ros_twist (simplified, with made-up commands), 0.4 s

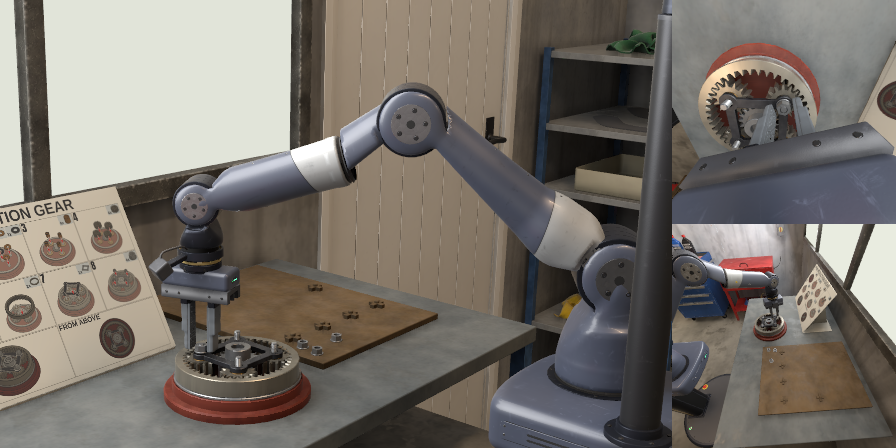R 574 331 87, 0 0 -100, 95 33 0, 27. Base. Camera -532 1414 673, 60 -76 -25, -78 -62 2

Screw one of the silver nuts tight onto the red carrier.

twist: {linear: {x: 0.002, y: 0.001, z: 0.000}, angular: {x: 0.00, y: 0.01, z: 2.14}}
gripper: {position: 0.000}
cmd_vel: {linear: {x: 0.000, y: 0.000}, angular: {z: 0.000}}
